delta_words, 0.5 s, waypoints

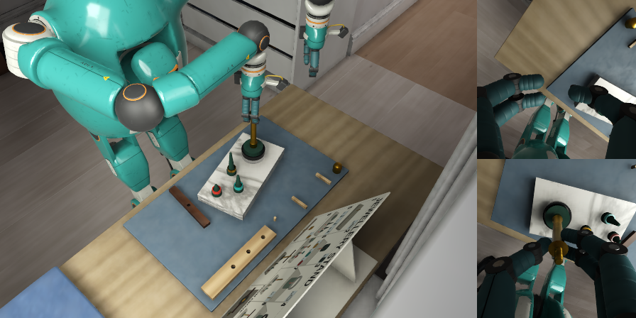R 22 778 791, 1 100 0, -22 0 -98, 9, tips 0 -14 145, 12 13 146, -12 11 145. L 187 757 948, 0 100 0, -5 0 -100, 26, tips 0 22 129, 12 -21 130, -12 -21 131. Base. Camera 980, -2 77 64, 100 2 0

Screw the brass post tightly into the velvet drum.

R left 2 ccw 66 open 6t500497500i500503500m500504501 L right 0 tipaway 0 close 1t500500500i500500501m500500500 B500500500
